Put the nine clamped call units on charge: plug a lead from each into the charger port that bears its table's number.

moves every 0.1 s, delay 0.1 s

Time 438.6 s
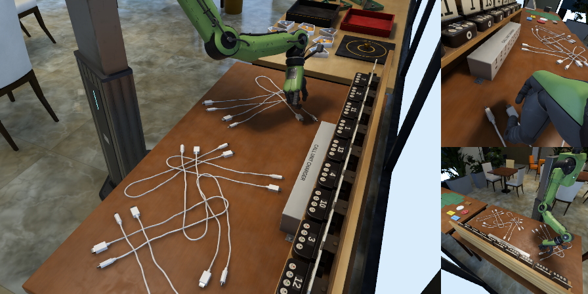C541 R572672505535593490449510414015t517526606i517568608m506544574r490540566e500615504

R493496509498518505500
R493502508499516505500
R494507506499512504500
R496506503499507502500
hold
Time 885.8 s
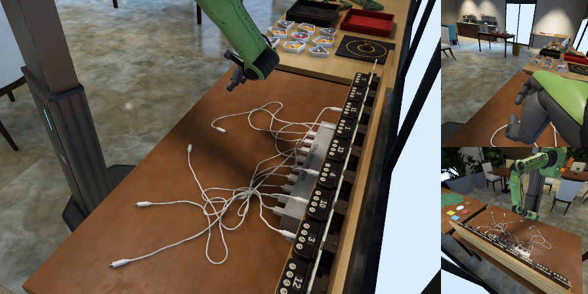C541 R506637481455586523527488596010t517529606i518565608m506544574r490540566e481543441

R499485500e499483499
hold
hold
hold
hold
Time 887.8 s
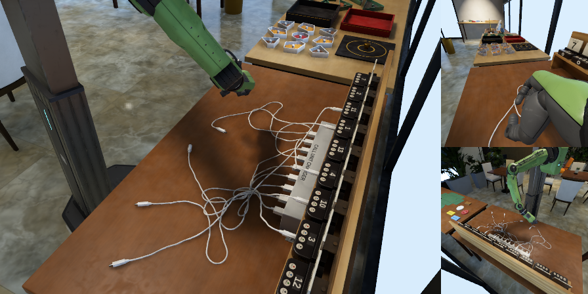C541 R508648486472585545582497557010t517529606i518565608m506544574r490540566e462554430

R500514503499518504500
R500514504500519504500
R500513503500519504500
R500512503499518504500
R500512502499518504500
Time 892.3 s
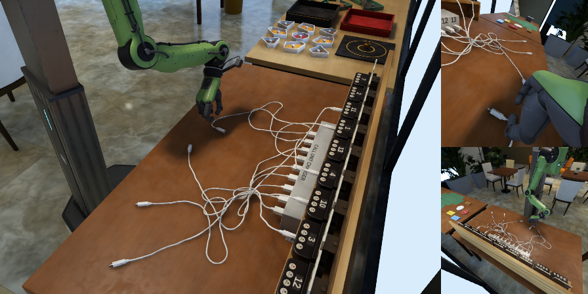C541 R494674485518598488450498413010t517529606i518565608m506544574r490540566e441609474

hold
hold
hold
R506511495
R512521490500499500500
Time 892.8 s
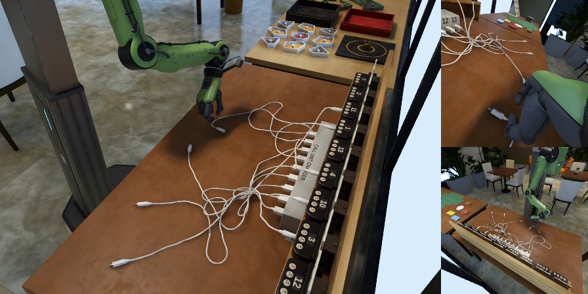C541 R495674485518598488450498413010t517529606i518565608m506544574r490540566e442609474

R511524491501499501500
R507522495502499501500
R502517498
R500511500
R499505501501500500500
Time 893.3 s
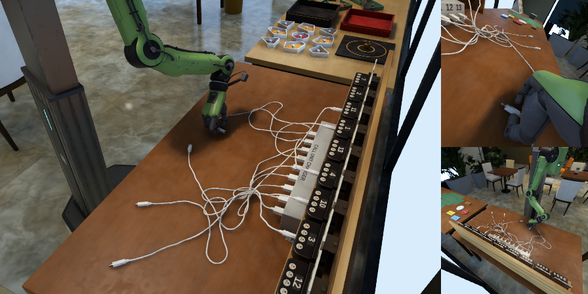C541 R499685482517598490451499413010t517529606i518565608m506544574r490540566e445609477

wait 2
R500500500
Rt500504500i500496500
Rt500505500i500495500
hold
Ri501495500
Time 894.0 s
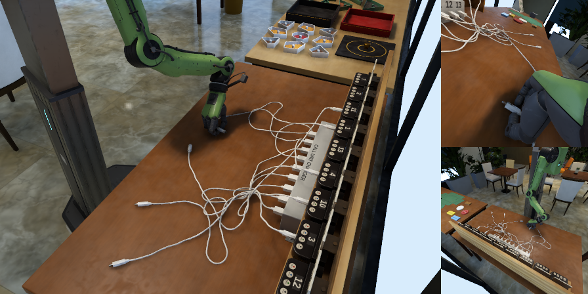C541 R499686482517598490451500413006t517532606i518562608m506544574r490540566e445609478

Ri501495500
Rt500501500i501495500
Rt500501499i500497498
Rt501509495i501492494m500500497r500501498
Rt502516491i503486490r500500497
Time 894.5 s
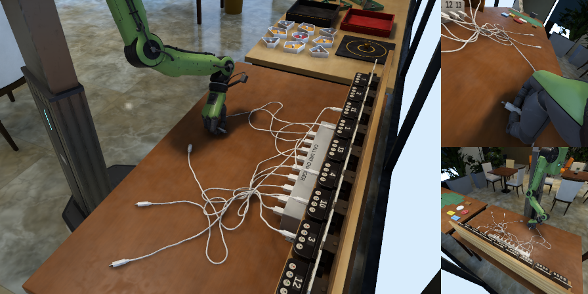C541 R499686482517598490451500413002t517534607i519557608m506544574r490540566e445609478

Rt502517490i503485490m500500497r500500497
Rt502517491i503484491m500500497r500500497
Rm500500497r500500497
Rm500500497r500500497
Rt503517490m500500497r500500497
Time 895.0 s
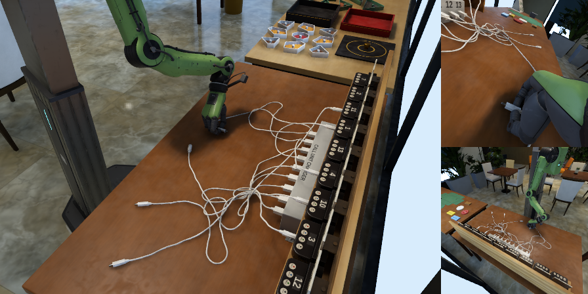C541 R499686482517598490451500413000t517536605i519556607m506544569r490541561e445609478

hold
Ri503484489m500500497r500501497
hold
Rm500500497
Rm500501498r500501499
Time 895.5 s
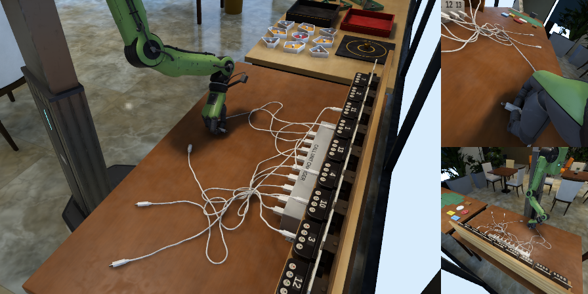C541 R499686482517598490451500413000t517536605i519556607m506544566r490541558e445609478

R500498500
R500491500499500500500
R501483500498500500500
R509473501497500500500
R519467502496500501500
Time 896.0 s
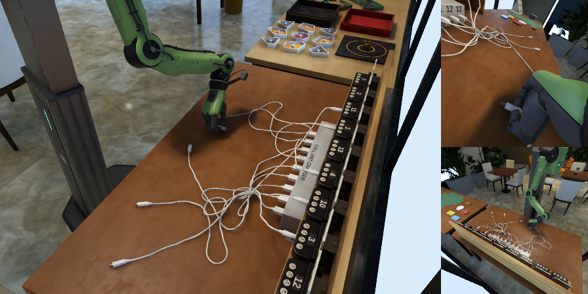C541 R499684482517598489451499413000t517536605i519556607m506545563r490542556e445609476

R533468504497499502500
R542474505499498502500
R548477505501498502500
R549479505502497501500
R550479505504496500500
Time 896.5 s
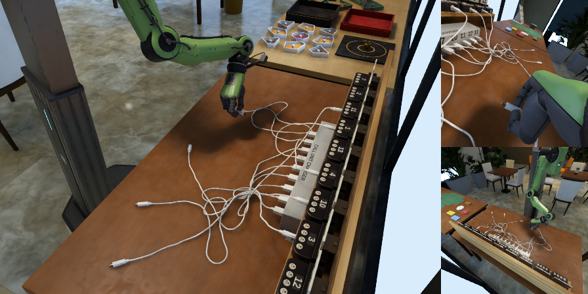C541 R516668484514598486453494412000t517536605i519556607m506545563r490542556e458605480

R548480505505495499500
R544481505505495498500
R536484504504496498500
R521490502
R507497501501499499500
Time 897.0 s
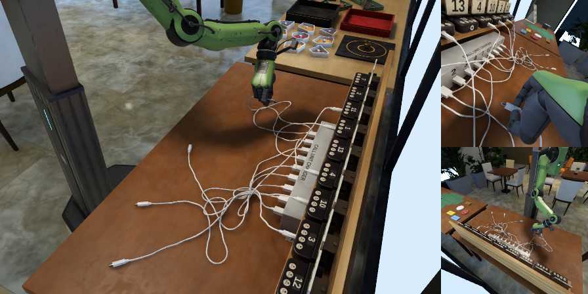C541 R540658486516599495460502408000t517536605i519556607m506545563r490542556e474596488

R500500500
hold
hold
hold
B503500499
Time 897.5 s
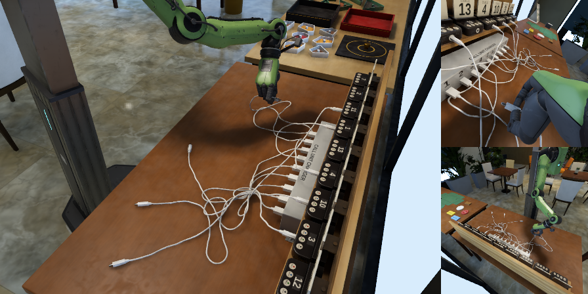C541 R542657486517598496461503408000t517536605i519556607m506545563r490542556e475595488

B512500495
B526500489
B539499483
B550499479
B558499476
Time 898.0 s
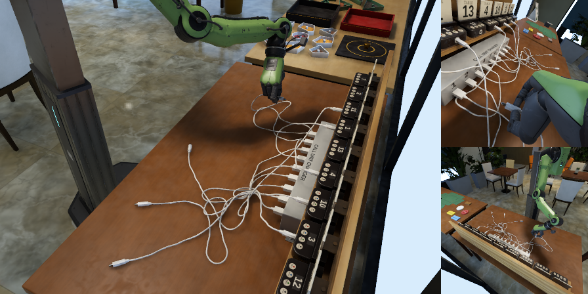C541 R547657488517598496458503409000t517536605i519556607m506545563r490542556e482595491

B563499474
B564498472
B563498473
B558499476
Rt504517490r500501499 B551499480
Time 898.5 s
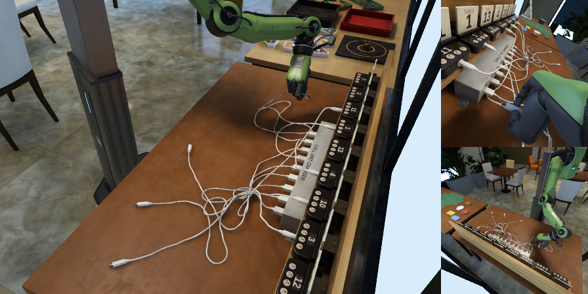C541 R569657492516598494450503413000t517536605i519556607m506545563r490542556e503595502

B540499483
B528499488
B514500495
hold
hold
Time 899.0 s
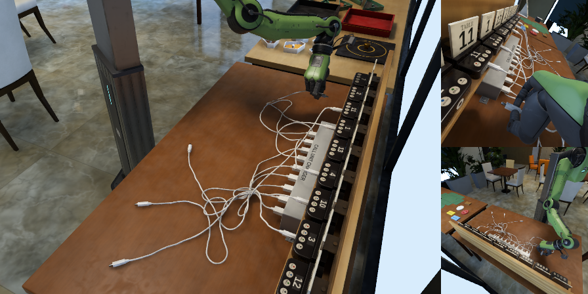C541 R582658494516599493445503416000t517536605i519556607m506545563r490543555e516595507

hold
hold
hold
R507491509502498501500
R513483515504496501500
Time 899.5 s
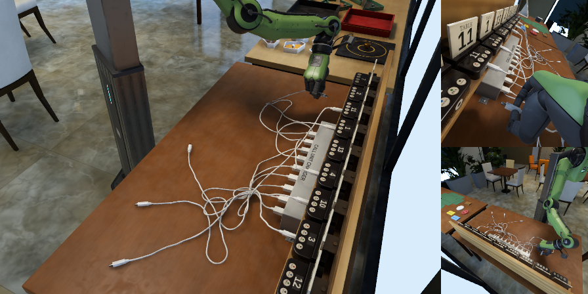C541 R581657494516598493446503416000t517536605i519556607m506545563r490543555e516595507

R521488511504494498500
R525500500504493496500
R523507493503495496500
R518507493503498496500
R510504496
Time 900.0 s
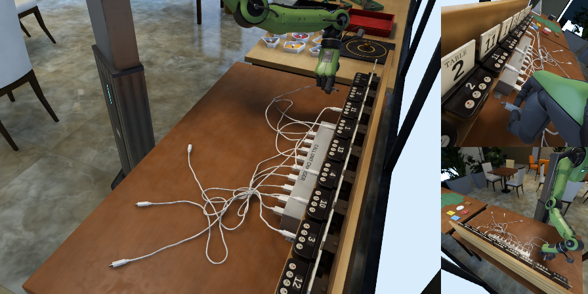C541 R592654497519598501454510412000t518536605i519556607m506545563r490543555e522591510

hold
hold
hold
R503500497500499500500
R506500495501498501500
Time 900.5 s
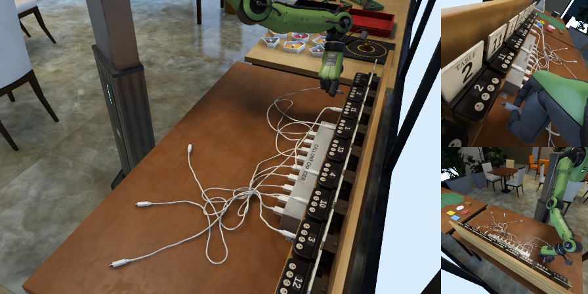C541 R594655496521598503454513412000t518536605i519556607m506545563r490543555e523590511

R507500496
R506500498501500500500
R506500498501500499500
R505500498
R505500498501500500500
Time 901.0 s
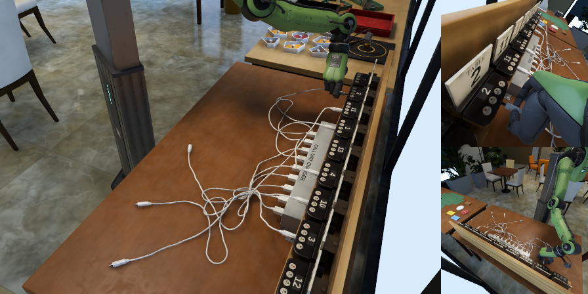C541 R597656494521598505456514411000t518536605i519556607m506545563r490543555e527587512

R505500498501500500500
hold
hold
R505499499
R506499499501500499500
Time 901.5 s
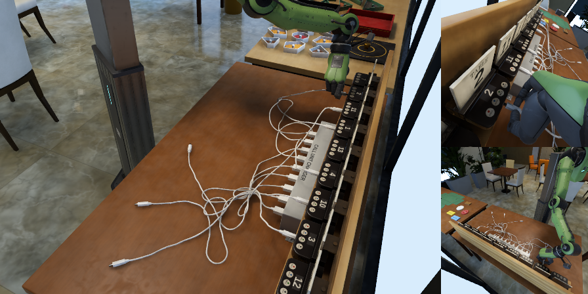C541 R598656494521598506456515412000t517536605i519556607m506545563r490543555e528586512

R507499499
R508499498501499499500
R510499498501499499500
R510499498502499499500
hold
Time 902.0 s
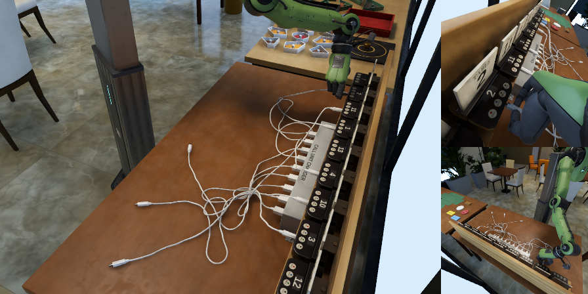C541 R600655493522597508456517412000t517536605i519556607m506545563r490543555e530584513

Rt506516491
R507499500t504516491i504483489
hold
hold
R505499501t503512493i503487492
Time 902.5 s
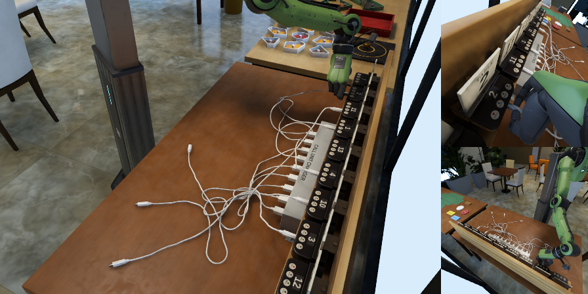C541 R600656493522597508456518412000t516537605i519556607m506545563r490543555e531583514

R504499502t501504498i501495498
R504499502500499500500t500499500i500501500
Rt500497501i500501500
R502498501500500500500t501496501i500501499
R500496501t500496500i500501499
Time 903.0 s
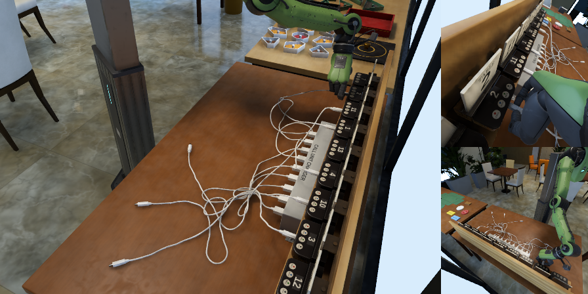C541 R601655493523597508457518412001t515536605i518560608m506545563r490543555e530583513

R497489502499501502500t500498500
R494483504498500503500
R489483505497497504500i500499499
R484488506496494504500t501500501i500501500m500499504r500498504
R481497505496489502500t501499501m500500506r500497506
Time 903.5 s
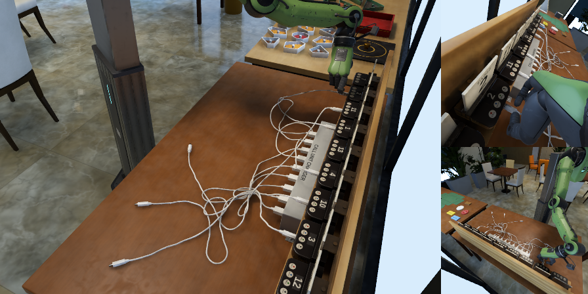C541 R599650494519598505457513411005t516532605i518561607m506545563r490543555e528585511

R480506505496484501500t501499501m500500506r500497507
R480510504497481500500i500501500m500500506r500499506
R482509504497481499500t501499500m500499505r500500505
R485508504498481498500
R486507503498482497500m500500502
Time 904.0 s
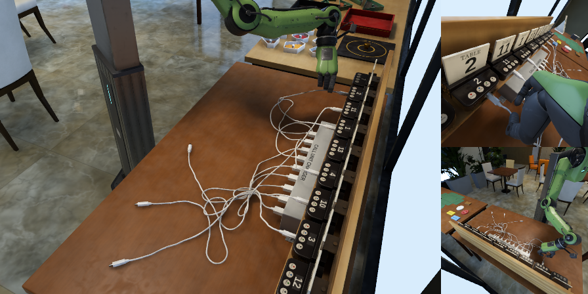C541 R589652497517599503483506402006t517532606i518563608m506544572r490540564e513595502

R486506502498482497500
R486505502498481498500
R487505502498481498500
R488505501498482497500
R488505501499482497500
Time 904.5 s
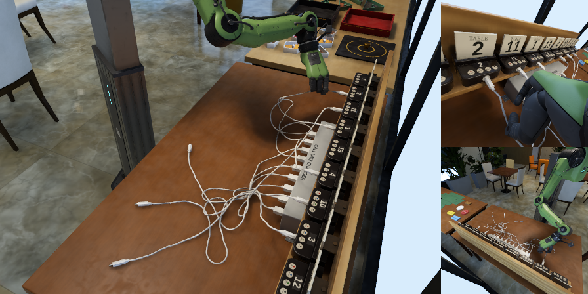C541 R581654498519598506517502401007t518531606i518563608m506543574r490540566e500598491

R487505501499481497500
R486505500499481498500
R486505500499481498500
R486506500499481498500
R486506500499481499500
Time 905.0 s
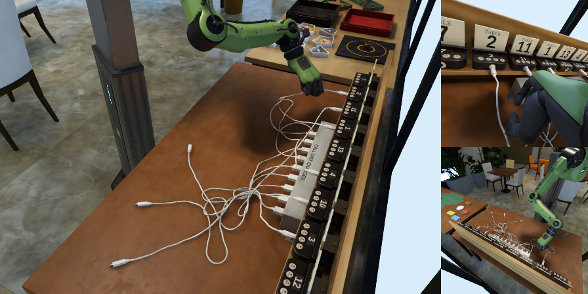C541 R575657498522597510549498413007t518531606i518563608m506543574r490540566e489595478

R485506499499481499500
R484506499499481500500
R483507499499481500500
R483508499500481500500
R482508498500481501500
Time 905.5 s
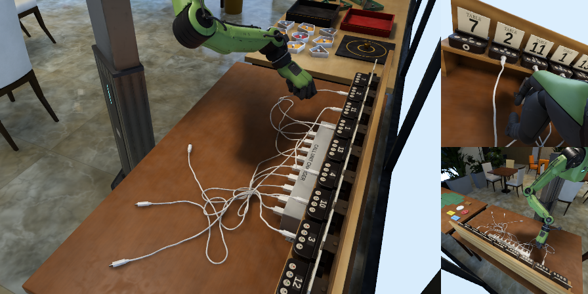C541 R567660497518597515576496435007t518531606i518563608m506543574r490540566e481587468

R481509498501482501500
R480509497502482501500
R479509496502481501500
R478509495503481502500
R478509494504482502500
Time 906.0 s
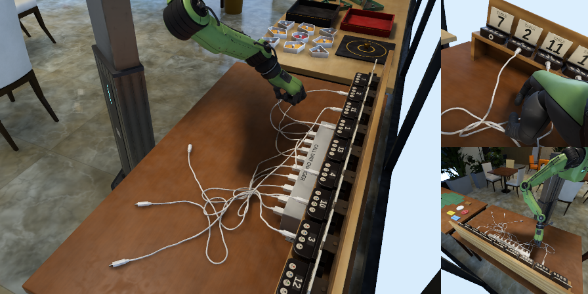C541 R557664496510597521593498464007t518531606i518563608m506543574r490540566e478577459

R478509492505483502500
R478508492505484501500
R477507491506485501500
R477506490507486501500
R476505488507488501500
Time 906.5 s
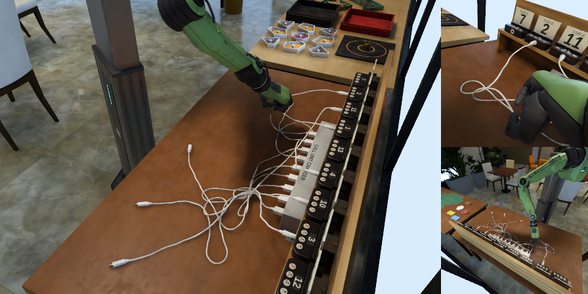C541 R546668493501595530600502491007t518531606i518563608m506543574r490540566e476570455

R476505487507489500500
R475504485508489500500
R472503483508490499500
R470502481507491499500
R467502478506492499500
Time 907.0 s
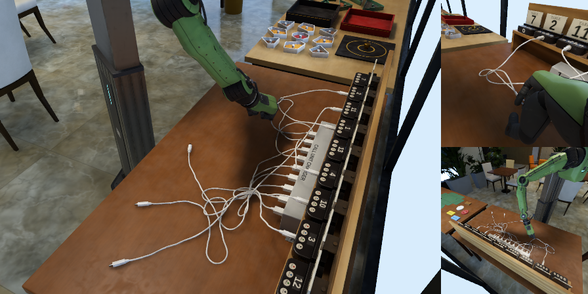C541 R533671487493591542599501513007t518531606i518563608m506543574r490540566e472568453

R463501474505492499500
R459500471504492498500
R456500470502493498500
R455499471499493499500
R454498472497493500500
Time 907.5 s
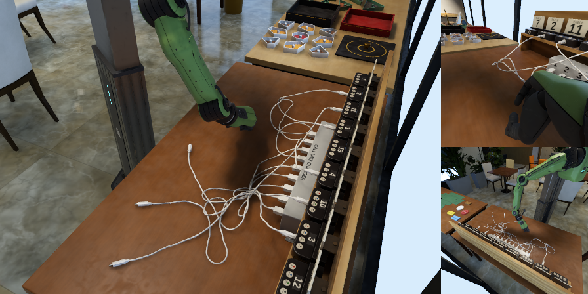C541 R514672474489587549596496527007t518531606i518563608m506543574r490540566e464569453

R454497473497494500500
R454498474496495500500
R454498474495495500500
R458498476494496500500
R464499480494497501500
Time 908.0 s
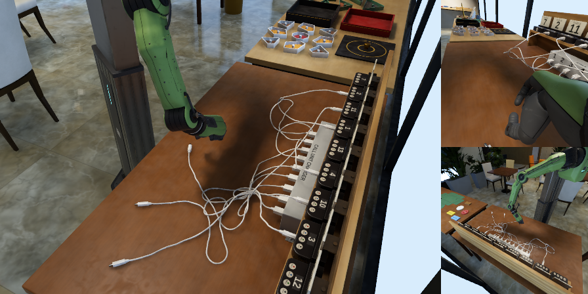C541 R487671458485590541592498538007t518531606i518563608m506543574r490540566e455566452

R475504487493498500500
R485510492492500500500
R494508497
R499503500
hold
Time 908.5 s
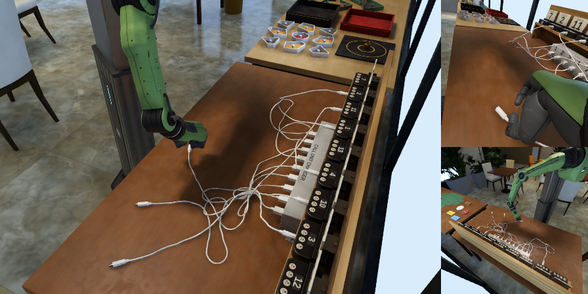C541 R475674451484594531591502540007t518531606i518563608m506543574r490540566e450565453

hold
hold
hold
R499510509498501498500t500496500i500503500
R498520516497502496500
R498524515495502496500
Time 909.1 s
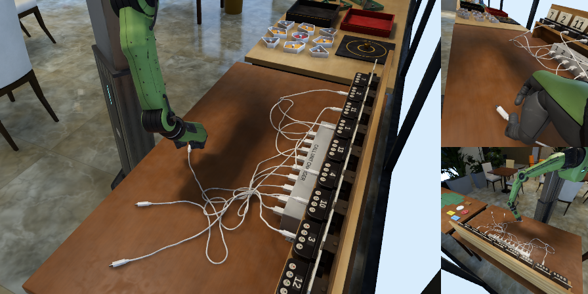C541 R475677453486595529592501540010t518529606i518564608m506544574r490540566e449566454

R498522509494502497500
R499517504495502498500
R500512501497502499500
R500506500498501500500i499501500
hold
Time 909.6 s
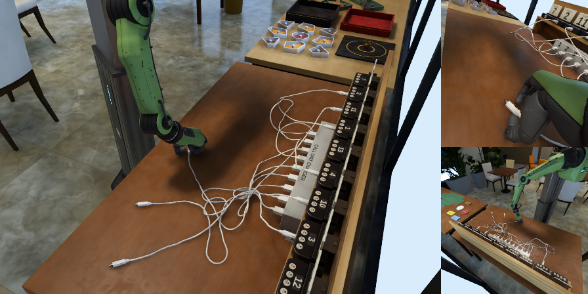C541 R475685456491597523593500536012t518527606i518566608m506544574r490540566e445573458

hold
hold
R500500500t500505500i501495500
hold
Ri501495500
Ri500495500
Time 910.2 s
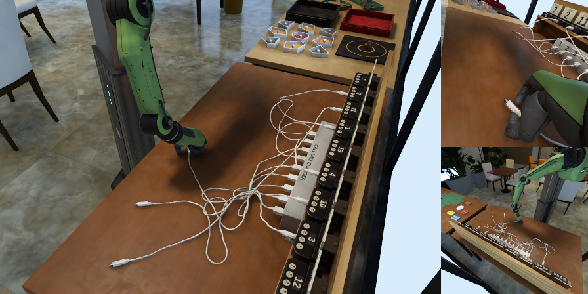C541 R475686456491597522593501536008t518531606i518563608m506544574r490540566e445574459

Rt500501500i500495500
Rt500501500i500495500
Rt500503500i501495500
Rt500502499i501497498
Rt501510495i502491494m500500498r500500498
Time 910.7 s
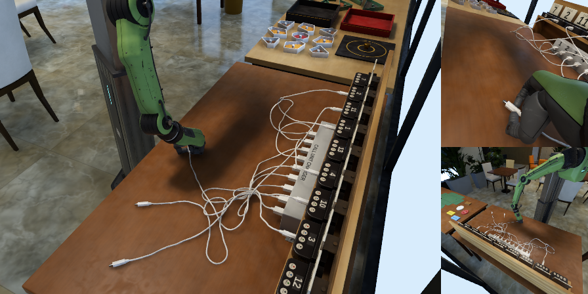C541 R475686456491597522593501536003t518533606i518558608m506544574r490540566e445574459

Rt502516490i503485489m500500497r500500497
Rt502517490i503485490m500500497
Rt503518491i503484491m500500497r500500497
Rm500500497r500500497
Rm500500497
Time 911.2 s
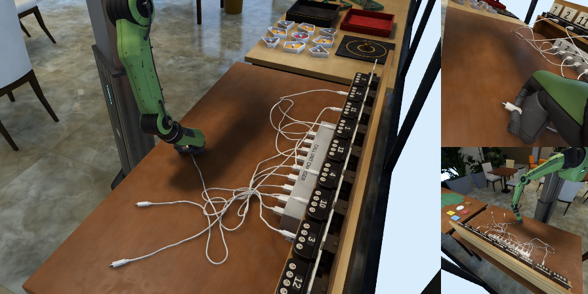C541 R475686456491597522593501536000t517536605i519556607m506544570r490540562e445574459

Rt503517490i503484489m500500497r500500497
hold
Rm500500497r500501497
hold
hold
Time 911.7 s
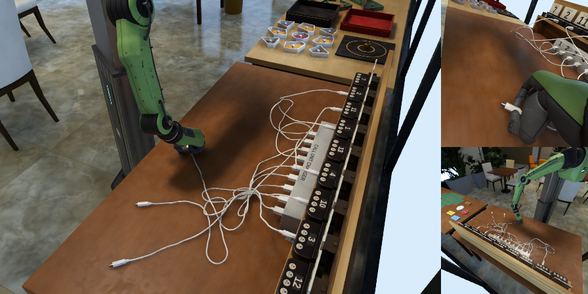C541 R475686456491597522593501536000t517536605i519556608m506544565r490541558e445574459

R501491500502499501500m500501498r500501499
R504482501505497502500
R515480509508499503500
R528484518510502503500t504517490r500501499
R539489525511504502500
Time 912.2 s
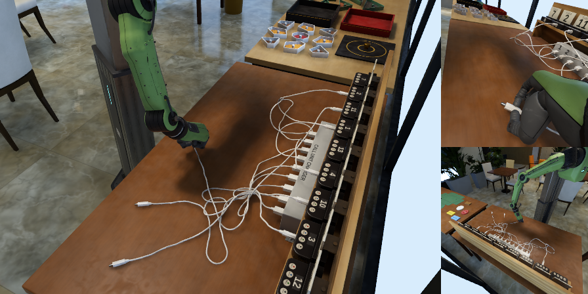C541 R479680459488595530593500537000t517536605i519556608m506545563r490542556e447569455

R544493528510506502500
R547495530509508502500
R547496530508509502500
R547496529506509502500
R547497528504509503500
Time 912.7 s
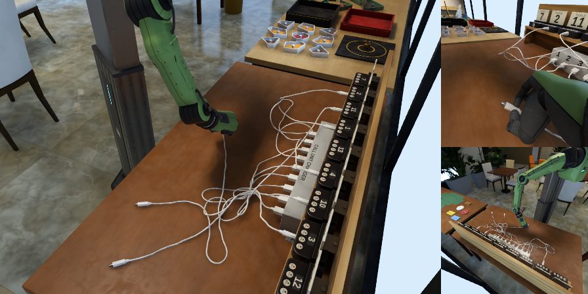C541 R502676474489588546597499526000t518536605i519556608m506545563r490543556e457570454

R548497528502511503500
R548496528501512503500
R547496528499513502500
R544495526498514502500
R541494524498515502500
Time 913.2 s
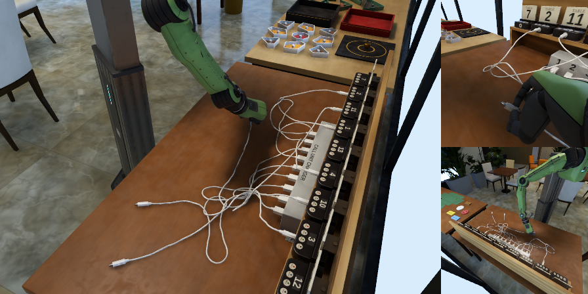C541 R527674489494586550600504505000t518536605i519556608m506545563r490543556e466572455

R537493522498515502500
R534492521497516501500t502518489i503482488
R532492520497517501500
R530491518498518500500
R529491517499519500500
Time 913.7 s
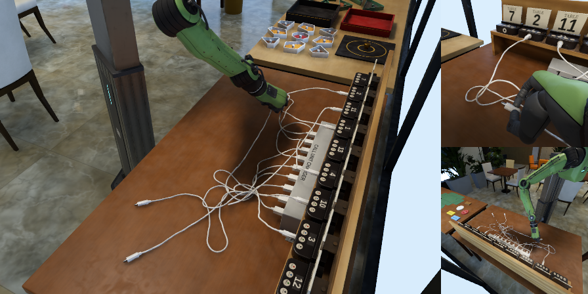C541 R546670499506588547597507476000t518536606i519556608m506545563r490543556e472575457

R527490517500519500500
R526490516501519500500
R524491514501520500500
R523491513501520500500
R522491513502519501500
